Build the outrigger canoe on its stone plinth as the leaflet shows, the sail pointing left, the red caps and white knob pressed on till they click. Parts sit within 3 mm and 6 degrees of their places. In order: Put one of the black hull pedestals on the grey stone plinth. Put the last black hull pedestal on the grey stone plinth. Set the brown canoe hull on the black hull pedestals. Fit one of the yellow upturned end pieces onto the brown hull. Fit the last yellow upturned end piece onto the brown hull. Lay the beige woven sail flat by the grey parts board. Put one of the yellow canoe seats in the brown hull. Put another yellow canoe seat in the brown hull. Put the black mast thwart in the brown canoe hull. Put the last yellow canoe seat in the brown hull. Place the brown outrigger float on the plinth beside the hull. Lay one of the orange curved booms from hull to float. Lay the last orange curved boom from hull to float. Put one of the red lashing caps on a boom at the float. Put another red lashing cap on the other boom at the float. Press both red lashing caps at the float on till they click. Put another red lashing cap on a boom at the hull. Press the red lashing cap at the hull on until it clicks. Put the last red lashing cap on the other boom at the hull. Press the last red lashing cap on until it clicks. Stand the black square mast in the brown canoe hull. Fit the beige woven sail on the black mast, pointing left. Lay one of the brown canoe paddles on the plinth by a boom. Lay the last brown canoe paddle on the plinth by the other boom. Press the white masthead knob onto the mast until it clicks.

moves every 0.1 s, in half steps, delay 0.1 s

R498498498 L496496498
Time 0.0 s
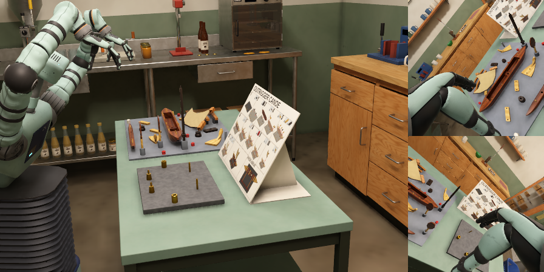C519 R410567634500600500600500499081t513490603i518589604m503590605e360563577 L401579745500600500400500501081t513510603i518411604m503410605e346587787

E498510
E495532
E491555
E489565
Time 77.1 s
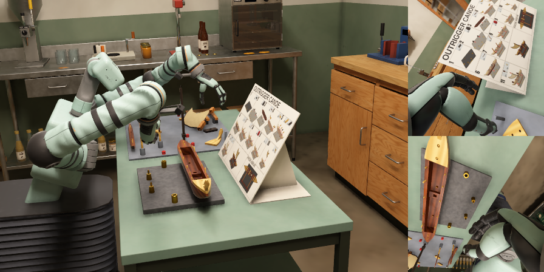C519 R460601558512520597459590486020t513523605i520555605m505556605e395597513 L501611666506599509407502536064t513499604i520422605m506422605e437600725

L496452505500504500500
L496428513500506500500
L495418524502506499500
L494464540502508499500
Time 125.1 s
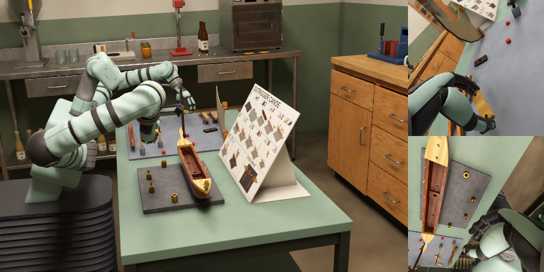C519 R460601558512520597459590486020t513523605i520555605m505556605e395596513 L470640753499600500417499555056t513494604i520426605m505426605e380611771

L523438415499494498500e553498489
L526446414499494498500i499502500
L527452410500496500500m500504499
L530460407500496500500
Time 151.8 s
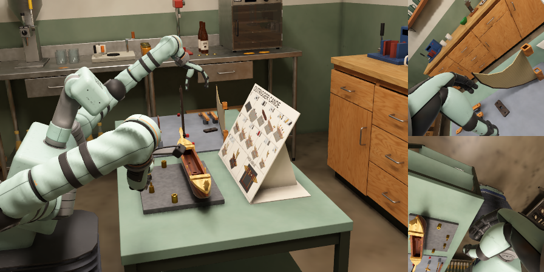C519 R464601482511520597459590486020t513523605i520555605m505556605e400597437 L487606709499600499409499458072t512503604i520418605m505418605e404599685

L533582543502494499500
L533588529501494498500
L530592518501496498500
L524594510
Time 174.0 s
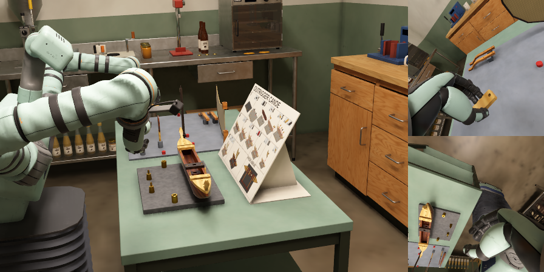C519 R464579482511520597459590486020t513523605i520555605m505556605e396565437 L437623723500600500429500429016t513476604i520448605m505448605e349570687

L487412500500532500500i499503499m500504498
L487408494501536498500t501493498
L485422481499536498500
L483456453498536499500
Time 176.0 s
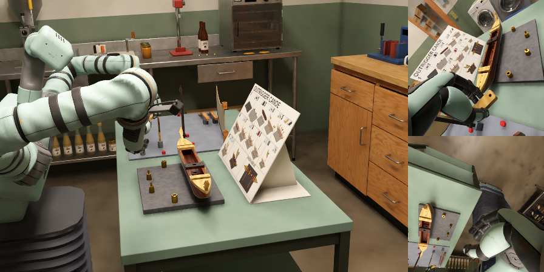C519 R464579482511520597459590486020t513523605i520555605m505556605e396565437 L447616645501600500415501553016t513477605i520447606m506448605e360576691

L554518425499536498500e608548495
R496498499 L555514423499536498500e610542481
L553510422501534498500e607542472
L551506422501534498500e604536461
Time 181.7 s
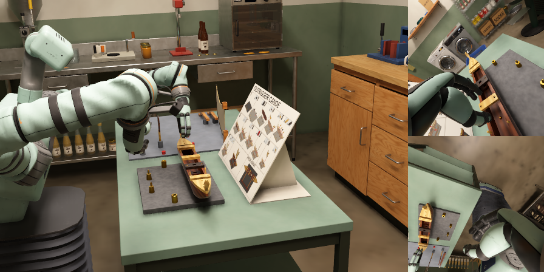C519 R464580482511520597459590486020t513523605i520555605m505556605e396564437 L475618605497600499463500593034t512484605i520438606m506438605e417593670

L446480586502468501500e416472562
L446486586500470500500e410476556
L445492586500470500500
L444494587501470502500
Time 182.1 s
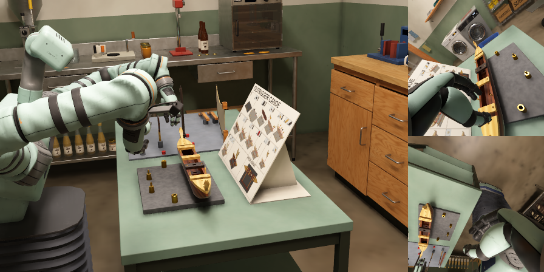C519 R464580482511520597459590486020t513523605i520555605m505556605e396564437 L462614625499600499439500579034t512484605i520438606m506438605e392586687

L444494587501470502500
L446496588502468501500
L446498588502468501500
L444498587502470501500
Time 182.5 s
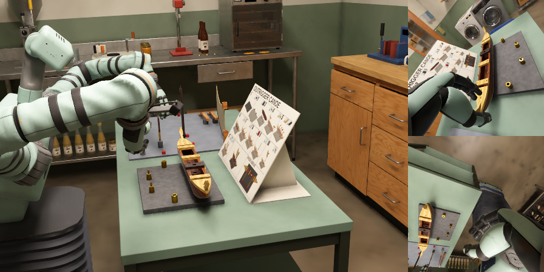C519 R464579482511520597459590486020t513523605i520555605m505556605e396565437 L450614645499600499422500562034t512484605i520438606m506438605e368579691

L445498586502470501500
L446498586500468500500
L446500586500470500500
L445502586502470501500
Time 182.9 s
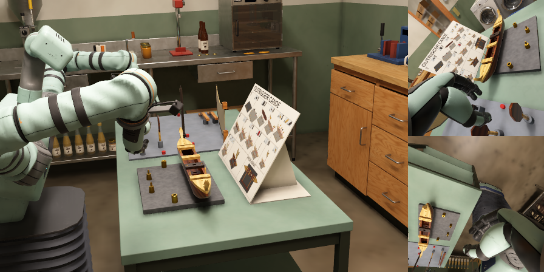C519 R464579482511520597459590486020t513523605i520555605m505556605e396565437 L439614661500600499410500544034t512484605i520438606m506438605e350571688

L445506584502468501500e434476469
L447510584502468501500
L447516584502470501500
L448524582502470501500
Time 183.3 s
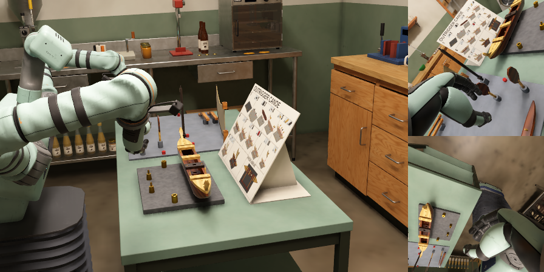C519 R464580482511520597459590486020t513523605i520555605m505556605e396565437 L428616680500600500402500522034t512484605i520438606m506438605e334565680

L451536577502468501500
L456548570500468500500
L462564557500470500500
L472578544502470501500
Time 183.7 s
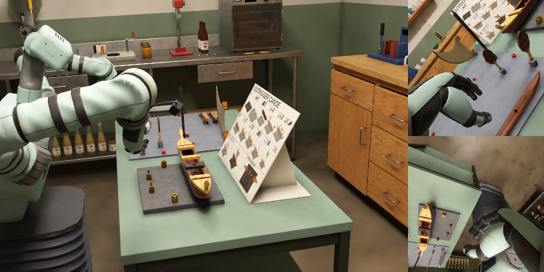C519 R464580482511520597459590486020t513523605i520555605m505556605e396565437 L416628697501600499400500495034t512484605i520438606m506438605e327563675

L482576526502472501500
L491568510502480499500
L498550501502488499500
L498532499
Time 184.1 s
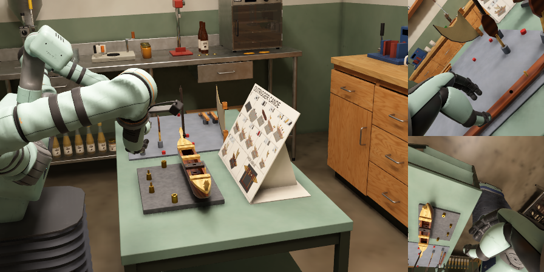C519 R464580482511520597459590486020t513523605i520555605m505556605e396565437 L414643701501600500402501479034t512484605i520438606m506438605e332561677

L499514498500500500500
hold
L498498499
hold
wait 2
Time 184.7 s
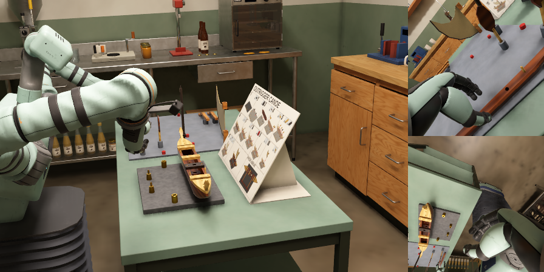C519 R464580482511520597459590486020t513523605i520555605m505556605e396565437 L414646701501600500402501479034t512484605i520438606m506437605e333561678

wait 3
L499512498499500502500
L499526496
L499526498
L498524499
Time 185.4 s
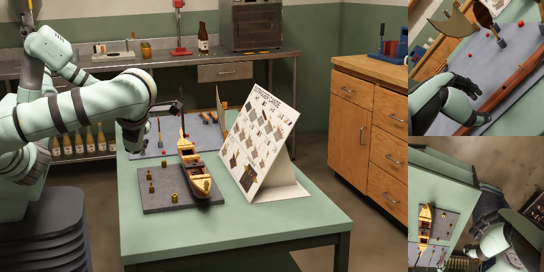C519 R464580482511520597460590486020t513523605i520555605m505556605e396565437 L414649700500600500402500479034t512484605i520438606m506437605e335561679

L498518501
L498510499
L498504499
hold
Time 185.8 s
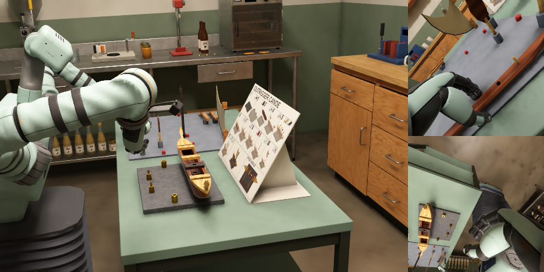C519 R464579482511520597459590486020t513523605i520555605m505556605e396565437 L414653700500600500402500479034t512484605i520438606m506437605e338562680

hold
Lt500495500i500504500m500503500
Lt500493500i500507500m500505500
Lt500493500m500505500
Lt500494500i500507500m500505500
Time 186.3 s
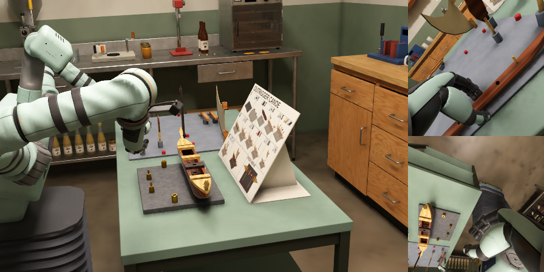C519 R464580482511520597459590486020t513523605i520555605m505556605e396565437 L414654700500600500402500479027t512480605i520441606m506440605e338562680

Lt500494500i500507500m500505500
Lt500494500i500507500m500505500
Lt500499499i499502499m500505500
Lt500496499i499503499m500501500
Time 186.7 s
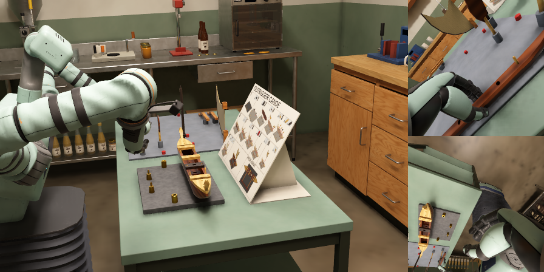C519 R464580482511520597459590486020t513523605i520555605m505556605e396565437 L414653700500600500402500479016t512475606i521447607m506446606e338562680

Lt501491498i499506498m500502499
Lt501486496i499508498m500503498
Lt501484496i499509498m499505498
L498492499
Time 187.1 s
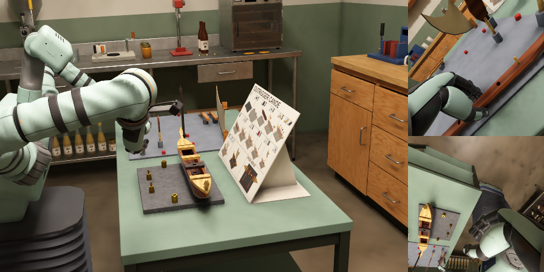C519 R464580482511520597459590486020t513523605i520555605m505556605e396565437 L414654700500600500402500479014t512475605i521448606m506447605e338562680

L498484499t502486496i498509497
L498478501
L498476499
L498476499
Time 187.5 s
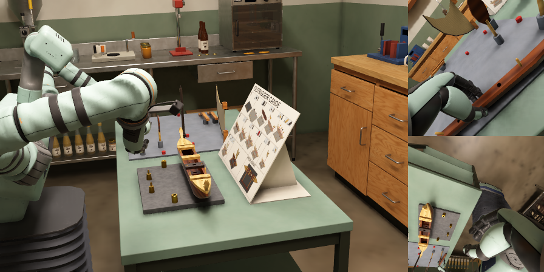C519 R464580482511520597459590486020t513523605i520555605m505556605e396565437 L414651700500600500402500479014t511474605i521448606m505447606e337562679

L498478501
L498486499
L498492499
hold
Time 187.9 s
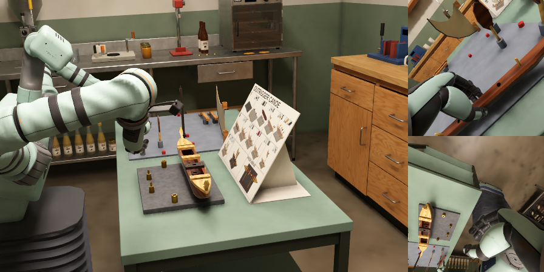C519 R464579482511520597460590486020t513523605i520555605m505556605e396565437 L414647700500600500402500479014t512474605i521448606m505447606e335561678

hold
L503476505
L510450507t503487497i499508498
L522426505500502500500t503488497m500505498
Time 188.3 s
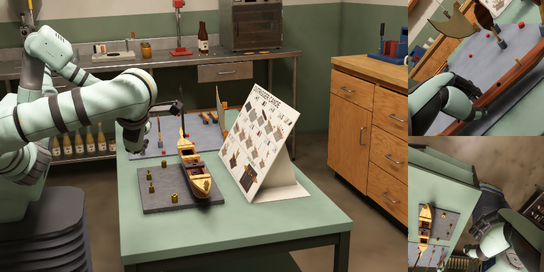C519 R464580482511520597459590486020t513523605i520555605m505556605e396565437 L415645701500600500402500479014t512474605i520448606m505447606e334561678

L534408500500504500500
L544406486500506500500m500504498
L551412470500508500500t502489497
L554424454500510500500i498507498
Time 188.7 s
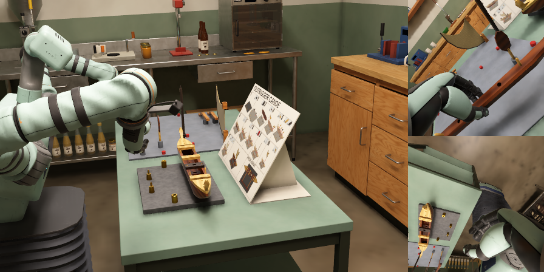C519 R464579482511520597460590486020t513523605i520555605m505556605e396565437 L422627700499600500402499482014t512475605i521448606m505447605e333560677

L554434439500510500500
L550446425499510498500
L544458417499510498500e533516521
L536470409498508499500e537522524
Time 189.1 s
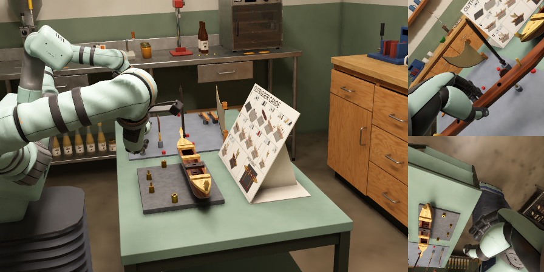C519 R464580482511520597459590486020t513523605i520555605m505556605e396565437 L434613687499600500401499490014t512475605i520448606m505447605e339560679

L530480402500508500500e544526526
L527488399501508498500
L523496396
L521502398
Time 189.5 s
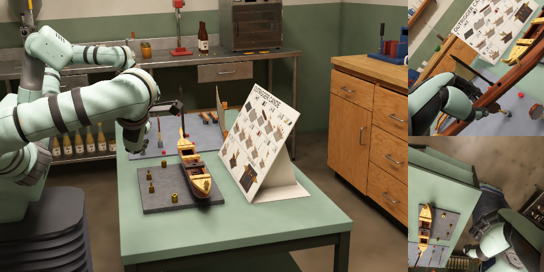C519 R464579482511520597460590486020t513523605i520555605m505556605e396565437 L443609663499600501400499496014t512475605i520448606m505447605e352570687

L520504400496498499500e620606537
L520506400496496499500
L520508395501494498500
L518508393501492498500
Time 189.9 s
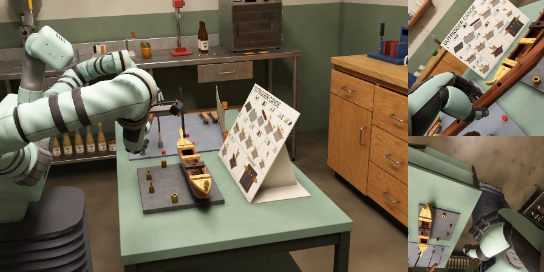C519 R465580483511520597459590486020t513523605i520555605m505556605e396565437 L448610644500600500400500495014t512475605i520448606m505447605e372585692

L516512394499492498500
L515516398499490498500
L510518399498488499500
L506522397498488499500
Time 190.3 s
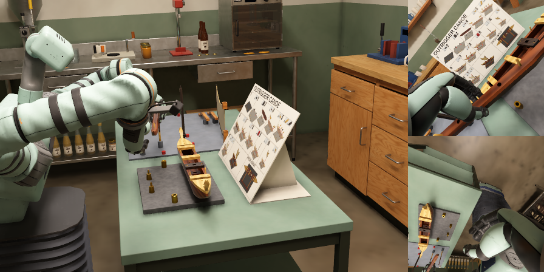C519 R464580482511520597459590486020t513523605i520555605m505556605e396565437 L452614621501600501401501488014t512475605i520448606m505447605e398588684

L502524398499488498500e592488419
L496530403499490498500e579486411
L489538405498490499500e569488410
L483548411498490499500e561498410
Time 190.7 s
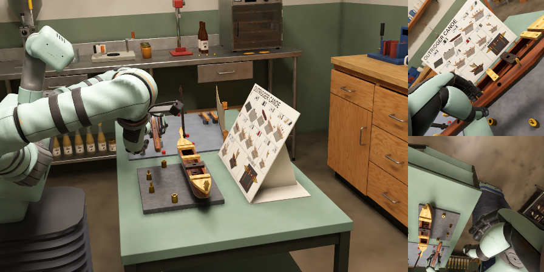C519 R465580482511520597459590486020t513523605i520555605m505556605e396565437 L454620598502600501402502479014t512475605i520448606m505447605e419583667

L480556421498492499500e552510413
L479558439498496499500e538522432
L481556461e525532451
L486544483498500499500e514534475
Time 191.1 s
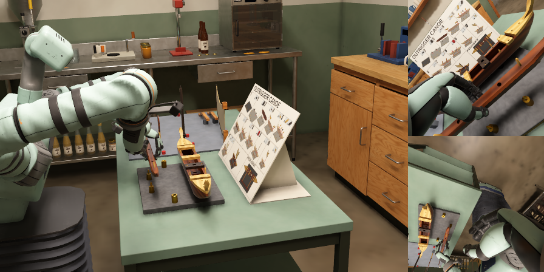C519 R465580482511520597459590486020t513523605i520555605m505556605e396564437 L451633580502600501404502473014t512475605i520448606m505447605e431583648

L492532498e506532494
L498514501e502520501
L498502501e500512500
hold
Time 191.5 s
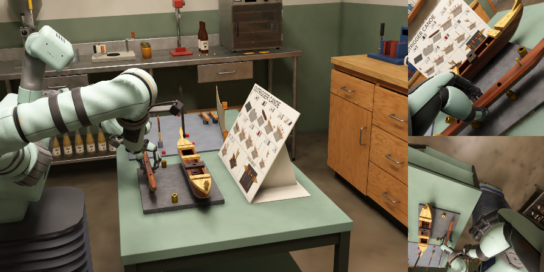C519 R464580482511520597460590486020t513523605i520555605m505556605e396565437 L450640578502600501404502473014t512475605i520448606m505447605e433588645

hold
hold
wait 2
L497496503
hold
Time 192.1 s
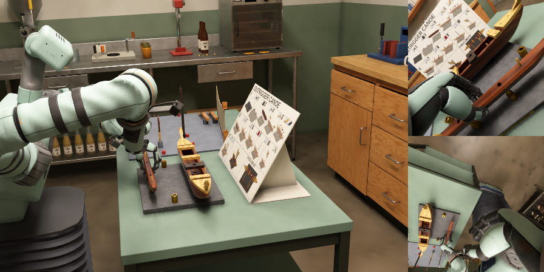C519 R464580482511520597459590486020t513523605i520555605m505556605e396564437 L449641578502600501404502473014t512475605i520448606m505447605e433589645

hold
hold
L499498502498502501500
L499498502493504502500
hold
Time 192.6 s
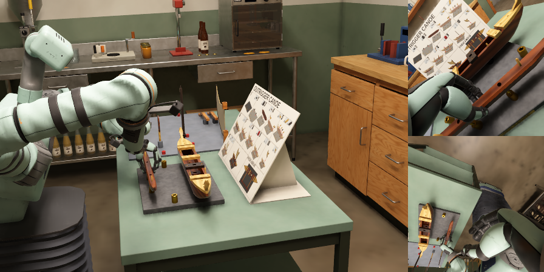C519 R464580482511520597459590486020t513523605i520555605m505556605e396564437 L450641578502600500403502474014t512475605i520448606m505447605e432590646

L498502501498502499500
L498506501
L498506501
L498506501
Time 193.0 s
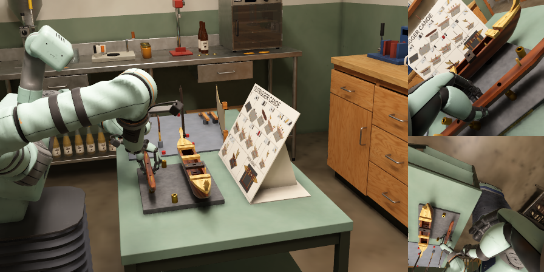C519 R464580482511520597459590486020t513523605i520555605m505556605e396564437 L450642578501600497403501476014t512475605i520448606m505447605e432593648

L498506501
L498508501t501489497m500503499
L498508501
L498510501
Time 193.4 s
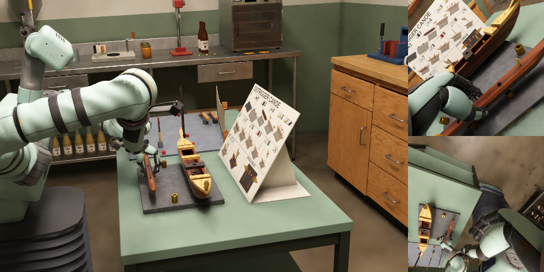C519 R464580482511520597459590486020t513523605i520555605m505556605e396564437 L450644578501600498403501476015t512475605i520448606m505447605e432594648

L498510501
hold
hold
Lt501492498i499506498m500502499
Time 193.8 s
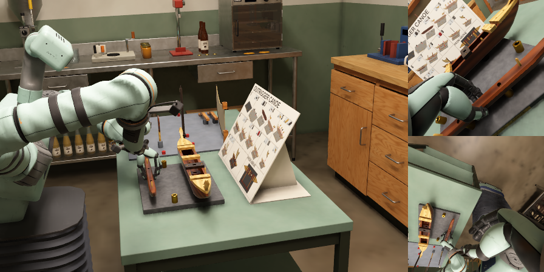C519 R464580482511520597459590486020t513523605i520555605m505556605e396564437 L450646578501600497403501476016t512476606i521447607m506446605e432596648

Lt500497500i500502500m500501500
Lt500501500i500499500m500499500
Lt500501500i500499500
Lt500502500i500498500m500498500
Lt500502500i500497500m500497500
L498498501t500505499i499493499m500494500
Lt501506499i499492499m500493500
Li500495499m500496500
